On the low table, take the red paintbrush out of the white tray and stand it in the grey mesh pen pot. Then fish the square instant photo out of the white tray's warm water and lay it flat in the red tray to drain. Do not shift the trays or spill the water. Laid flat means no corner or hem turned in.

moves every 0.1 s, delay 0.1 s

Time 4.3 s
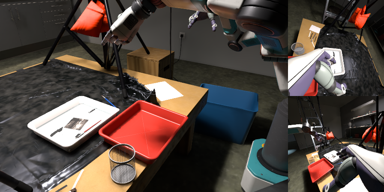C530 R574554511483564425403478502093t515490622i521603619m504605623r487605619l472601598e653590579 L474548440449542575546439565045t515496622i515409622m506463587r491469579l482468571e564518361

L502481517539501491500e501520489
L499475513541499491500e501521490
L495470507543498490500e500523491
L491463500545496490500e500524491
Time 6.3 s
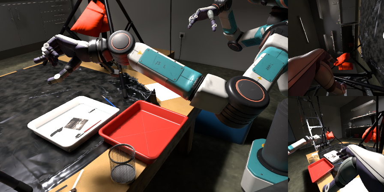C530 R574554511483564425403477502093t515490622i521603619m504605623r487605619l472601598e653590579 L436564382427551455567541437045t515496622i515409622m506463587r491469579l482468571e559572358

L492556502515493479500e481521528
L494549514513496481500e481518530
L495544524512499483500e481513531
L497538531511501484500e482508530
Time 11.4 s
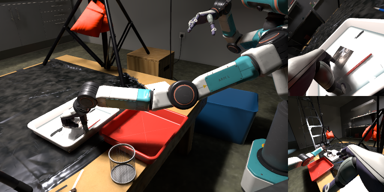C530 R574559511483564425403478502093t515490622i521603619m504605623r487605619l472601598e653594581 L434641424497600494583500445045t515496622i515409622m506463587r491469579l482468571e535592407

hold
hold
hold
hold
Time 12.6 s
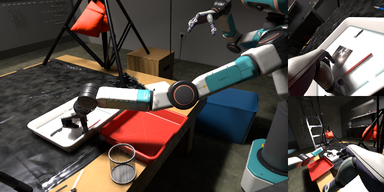C530 R574559511483564425403478502093t515490622i521603619m504605623r487605619l472601598e653594581 L434643424497600494583499445031t516487611i516418611m506463587r491469579l482468571e535592407

L500503500t501491495i501510497
L500504500t501490497i501509499
L500503500t501490498
L500503499t501496499i501506499
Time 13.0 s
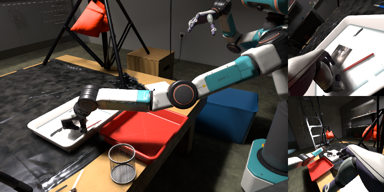C530 R574559511483564425403478502093t515490622i521603619m504605623r487605619l472601598e653594581 L434645424497600494583500445012t517474604i517430605m506463587r491469579l482468571e535592408

L500504499t500499500
L500503500
L500503500t500499500
L501503499t500501500r500500499
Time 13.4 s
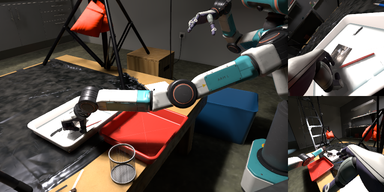C530 R575559511483564425403477502093t515490622i521603619m504605623r487605619l472601598e653594581 L434646424496600494583500445009t517473604i518434604m506463587r491469579l482468571e535591409

L501504499t500497499i500504499m500501498r500501498l501500499
Lt500494498i501508498m500502496r500501496l502501496
Lt500493497i501508497m500502496r500501496
Lt500500501i499497503m500499502r500499501l500499502
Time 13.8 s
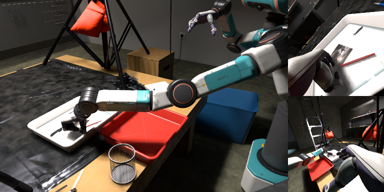C530 R574559511483564425403478502093t515490622i521603619m504605623r487605619l472601598e653594581 L434647424496600494583500445000t517467602i519441602m506465584r491469576l483469567e535591409

Li498492504r500499502l500499502
Lt500504502i498490505m500499503
Lt500503501i498491504l500500502
Lt500502501i498491504
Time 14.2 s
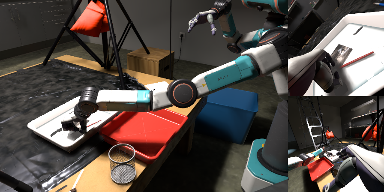C530 R575559511483564425403477502093t515490622i521603619m504605623r487605619l472601598e653594581 L434646424496600494583500445004t517470604i518438603m506464587r491468578l482468569e535591409

hold
Lt500499500i498492504
hold
Lt500497500i500500502
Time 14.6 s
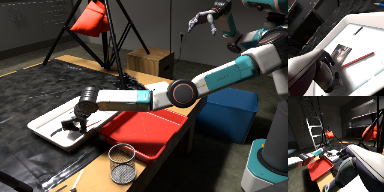C530 R575559511483564425403477502093t515490622i521603619m504605623r487605619l472601598e653594581 L434646424496600495583500445006t517470604i518435604m506464587r491468578l482468571e535591409

Lt500495500i500503501
Li500504500
Li500504500
Lt500498500i501504500
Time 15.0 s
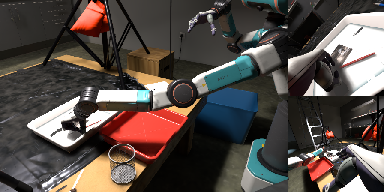C530 R575559511483564425403477502093t515490622i521603619m504605623r487605619l472601598e653594581 L434646424496600495583501445000t517466604i518438604m506464587r491468578l482468571e535591409

Li500504500
Lt500498500i500504500
Lt500498500i500504500
Lt500497500i500504500
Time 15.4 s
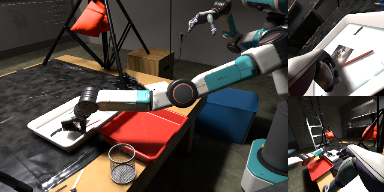C530 R575559511483564425403477502093t515490622i521603619m504605623r487605619l472601598e653594581 L434646424496600494583500445000t517464604i519442603m506464587r491468578l482468571e535591409

Lt500500499i500501500l500499500
Lt501497498i501503498m500501497r500501496l501500498
Lt501496498i501504498m500502496l502501496
Lm500502496r500501496l502501496
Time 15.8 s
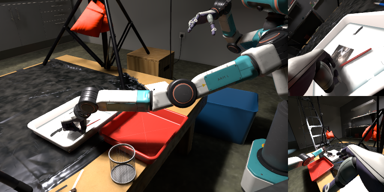C530 R575559511483564425403477502093t515490622i521603619m504605623r487605619l472601598e653594581 L434646424496600494583500445000t518463603i520444602m506465585r492469577l482468569e535591409

Lm500502496r500501496l502501496
Lm500502496r500501496l501501496
Lm500501496r500501496l501501496
Lm500501496r500501496l501500497
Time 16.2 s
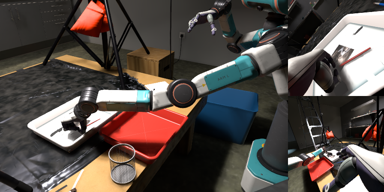C530 R575559511483564425403477502093t515490622i521603619m504605623r487605619l472601598e653594581 L434646424496600494583500445000t518462603i520444603m506467580r492470572l483470563e535591409

Lt500496498m500501496r500501496l501500498
L501500499
L501498499m500500497r500501496l500499498
L501495499
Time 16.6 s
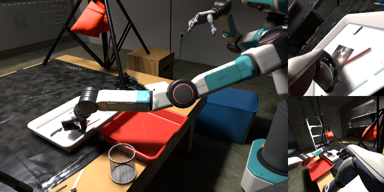C530 R574559511483564425403478502093t515490622i521603619m504605623r487605619l472601598e653594581 L434646424497600494583500445000t518462604i520444603m507468576r492471569l483470561e535591409

L501492499
L501491499m500499498r500500497
L502490500
L501489500
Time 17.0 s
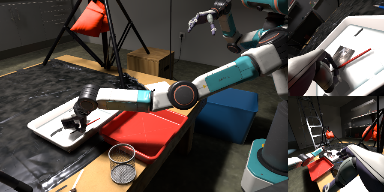C530 R574559511483564425403478502093t515490622i521603619m504605623r487605619l472601598e653594581 L434643424497600494583500445000t517462604i520444603m507467573r492471567l483469559e536592407

L501488500
L501488500
L501490499
L501495499
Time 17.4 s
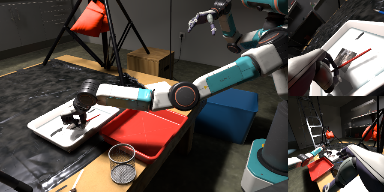C530 R574559511483564425403478502093t515490622i521603619m504605623r487605619l472601598e653594581 L435638424497600494583500445000t517462604i520444603m507467573r492471566l483469559e536592405

hold
hold
hold
hold
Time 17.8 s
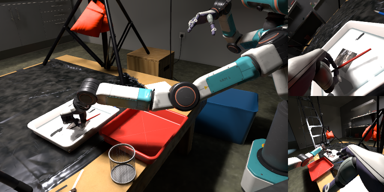C530 R574559511483564425403478502093t515490622i521603619m504605623r487605619l472601598e653594581 L435638424497600494583500445000t517462604i520444603m507467573r492471566l483469559e536592405

hold
hold
L502491499499500502500
L505483497498501504500
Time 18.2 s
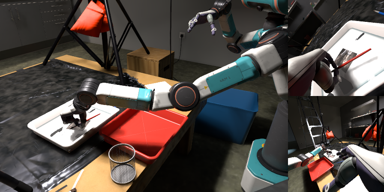C530 R574559511483564425403478502093t515490622i521603619m504605623r487605619l472601598e653594581 L435636423495600493583500445000t517462604i520444603m507467573r492471566l483469559e537593404

L509477495497501505500
L511475494496501505500
L512473490496502504500
L512474487496502504500
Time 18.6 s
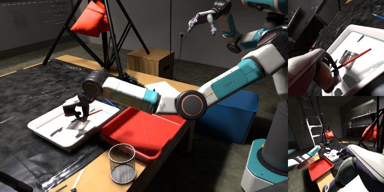C530 R574559511483564425403478502093t515490622i521603619m504605623r487605619l472601598e653594581 L438627421488599489582503443000t517462604i520444603m507467573r492471566l483469559e540597398

L511480489496502506500
L510486491494502508500
L509489491493502509500
L510490491493502509500
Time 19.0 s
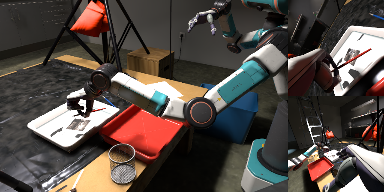C530 R574559511484564425403478502093t515490622i521603619m504605623r487605619l472601598e653594581 L443618415476595480580508440000t517462604i520444603m507467573r492471566l483469559e546599386

L511489488493503509500
L512488486492503509500
L513487484492503510500
L514487483493503510500
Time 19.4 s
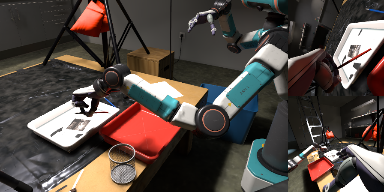C530 R574559511484564425403478502093t515490622i521603619m504605623r487605619l472601598e653594581 L447614410463588472576512436000t517462604i520444603m507467573r492471566l483469559e552601379

L514487483493502509500
L514487484492502509500
L514487484492503510500
L514487483493503510500
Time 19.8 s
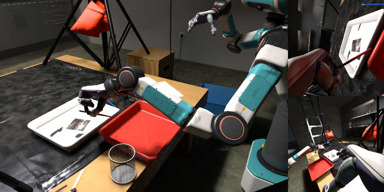C530 R574559511484564425403478502093t515490622i521603619m504605623r487605619l472601598e653594581 L453607401446576464570517431000t517462604i520444603m507467573r492471566l483469559e563601366

L514487483492502510500
L514487484492502509500
L514487483492503509500
L513487483492503510500
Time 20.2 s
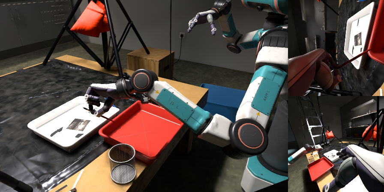C530 R574559511484564425403478502093t515490622i521603619m504605623r487605619l472601598e653594581 L459601393434563459564519426000t517462604i520444603m507467573r492471566l483469559e572602359

L513488483493502510500
L514488483493502510500
L514488483492502510500
L513487483492502509500
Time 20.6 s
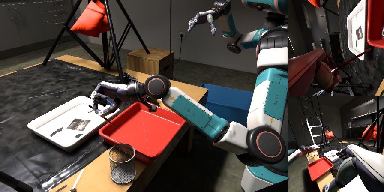C530 R574559511484564425403478502093t515490622i521603619m504605623r487605619l472601598e653594581 L463595387425549456559520422000t517462604i520444603m507467573r492471566l483469559e580605357

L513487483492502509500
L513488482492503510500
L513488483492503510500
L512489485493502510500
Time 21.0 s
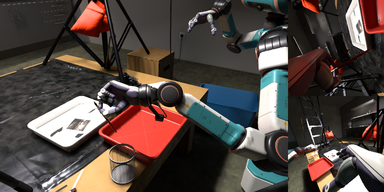C530 R574559510484564425403478502093t515490622i521603619m504605623r487605619l472601598e653594581 L469589378416529454552519417000t517462604i520444603m507467573r492471566l483469559e592607353

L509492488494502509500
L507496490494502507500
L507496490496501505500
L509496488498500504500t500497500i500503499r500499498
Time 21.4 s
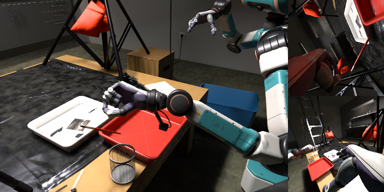C530 R574559511483564425403478502093t515490622i521603619m504605623r487605619l472601598e653594581 L472586374412516455547518414000t518460602i520447602m507467573r492471566l483469559e598607351

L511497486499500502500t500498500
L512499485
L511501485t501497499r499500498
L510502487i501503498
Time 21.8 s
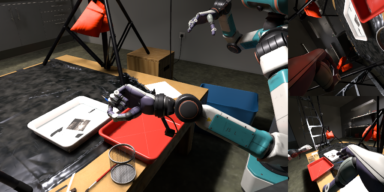C530 R574559511483564425403478502093t515490622i521603619m504605623r487605619l472601598e653594581 L477585367412514455547518413000t517459603i520447602m507467573r492471566l483469559e605604348

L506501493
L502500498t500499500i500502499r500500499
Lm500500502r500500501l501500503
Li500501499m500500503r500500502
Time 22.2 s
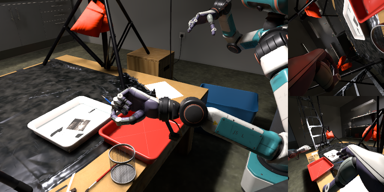C530 R574559511483564425403478502093t515490622i521603619m504605623r487605619l472601598e653594581 L479586365412514455547518414000t518459603i520447602m507467573r492471566l483469559e608602347

L499500500503499497500t500503502i500497501m500500505r500500503l501500505
L497502499505499494500t499508501i498489502m500498507r500500505l500499505
L494503499507498491500t499513501i497485502m500498507r499498509l500500506
L493504498509497488500t500512500i498487502m500498506l499498508
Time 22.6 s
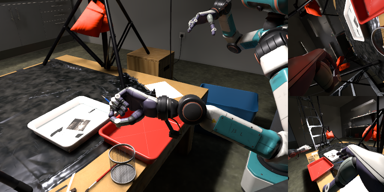C530 R574559510483564425403477502093t515490622i521603619m504605623r487605619l472601598e653594581 L478587364414524455550519416000t517466605i518438604m507466580r492471572l482469564e606600346

L492505497511497486500i499493501l500499506
L492505497511497486500m500499503r500499502l500499502
L491506498511496486500m500499503l500499502
L491507498511496486500
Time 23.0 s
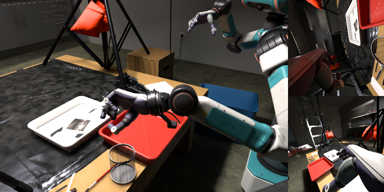C530 R574559511483564425403477502093t515490622i521603619m504605623r487605619l472601598e653594581 L475590363423546456558521421010t518473605i517431605m507465584r491469578l482468569e600596345

L492508497511497486500
L492508497511497486500
L492508497511497486500
L492509497511496486500
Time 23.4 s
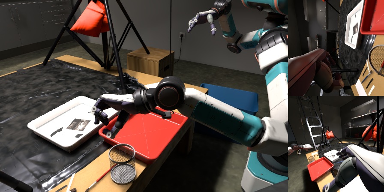C530 R574559511483564425403477502093t515490622i521603619m504605623r487605619l472601598e653594581 L471595362440571463567519428011t518473604i517431605m507464586r492468578l482467570e590588344

L492511497511496486500
L492513497511497487500
L492514497510497488500
L493516497510497487500
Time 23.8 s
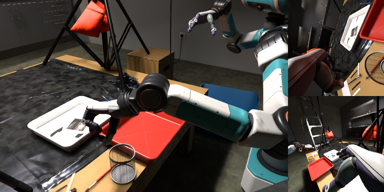C530 R574559511483564425403477502093t515490622i521603619m504605623r487605619l472601598e653594581 L468602362458587473574515435011t518473604i517431605m507464586r492468578l482467570e582582345

L494518497510497487500
L494520497510497488500
L494522497510497488500
L494522497510497488500
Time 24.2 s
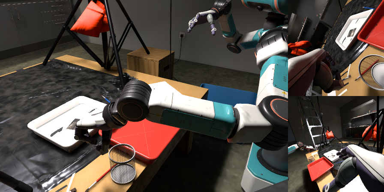C530 R574559511483564425403477503093t515490622i521603619m504605623r487605619l472601598e653594581 L466611361478597486580509440011t518473604i517431605m507464586r492468578l482467570e574576347

L494522498510497488500
L495521498509497489500
L496517498508498491500
L497513498506498492500
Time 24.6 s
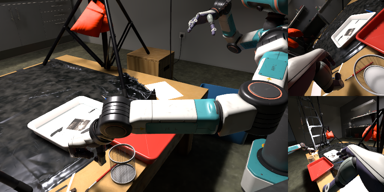C530 R574559511483564425403477503093t515490622i521603619m504605623r487605619l472601598e653594581 L464621360496600499583503444011t518473604i517431605m507464586r492468578l482467570e565566351

L498509498504499494500
L498506498503499497500
hold
hold
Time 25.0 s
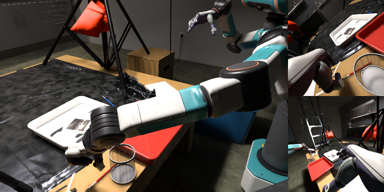C530 R574559511483564425403477502093t515490622i521603619m504605623r487605619l472601598e653594581 L463624360502600502584500446011t518473604i517431605m507464586r492468578l482467570e559558355

hold
hold
hold
hold
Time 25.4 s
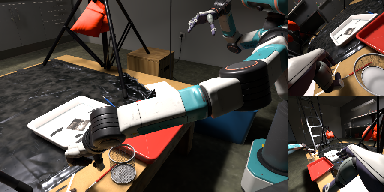C530 R574559511483564425403478502093t515490622i521603619m504605623r487605619l472601598e653594581 L463624360502600503584500446011t518473604i517431605m507464586r492468578l482467570e559558355

L500499501
hold
hold
L501501500t500499500
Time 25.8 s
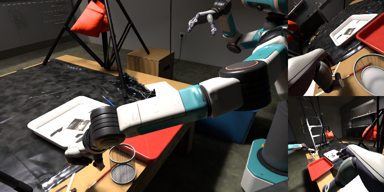C530 R574559511483564425403478502093t515490622i521603619m504605623r487605619l472601598e653594581 L463624360502600503584500446011t518473604i517431605m507464586r492468578l482467570e559558355

L502511501
L502522501t500497499i500503499m500500499r500501498l501501499
L501529502499500499500t500499500i500501500m499500501r499500500l501500500
L502532502498500499500t500499499r499500500
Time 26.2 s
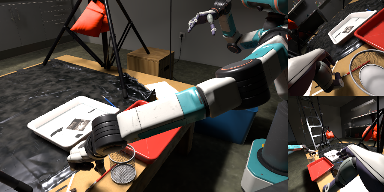C530 R574559511483564425403478502093t515490622i521603619m504605623r487605619l472601598e653594581 L464631360502600503584500446009t518472604i518432605m507464586r492469578l482468570e558557356

L502528502t500497499i500503499m500501498r500500498l501500499e493509507
L501522501t500501500i500501500m500499500r501500500l500500501
L501518500t500499499i500503499m500500499r500501498l501500500
L500515500t500501501i500500501m500499502r500500501l500500502
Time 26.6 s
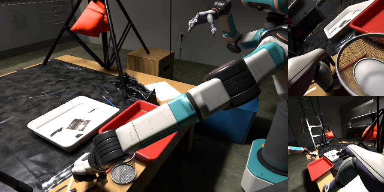C530 R574559511483564425403478502093t515490622i521603619m504605623r487605619l472601598e653593581 L464643361503600501584498446007t518471604i518434605m506464586r492469578l482468570e553560360

L500513499
L501511500
L501506500
L502504500499500500500
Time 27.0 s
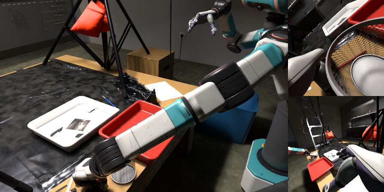C530 R575559511483564425403477502093t515490622i521603619m504605623r487605619l472601598e653593581 L464647361502600501584499446006t517471604i518435604m506464587r491469579l482468571e551563362

hold
Li499498502
Lt500498499i500500501
Lt500495500i500504501
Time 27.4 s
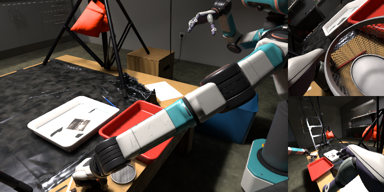C530 R575559511483564425403477502093t515490622i521603619m504605623r487605619l472601598e653594581 L464647361502600501584499446006t517471604i518435604m506464587r491469579l482468571e552563361

hold
L502503499t500496500r500500499
Li500504500
Lt500498500i500504500
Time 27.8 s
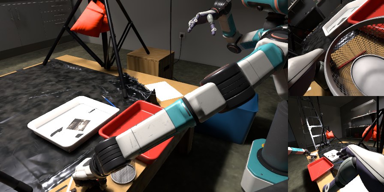C530 R575559511483564425403477502093t515490622i521603619m504605623r487605619l472601598e653594581 L464647362502600501584499446000t517466604i519439604m506464587r491469579l482468571e552563361

Lt500498500
Lt500497500i501504500
Li501504500
Li500500501
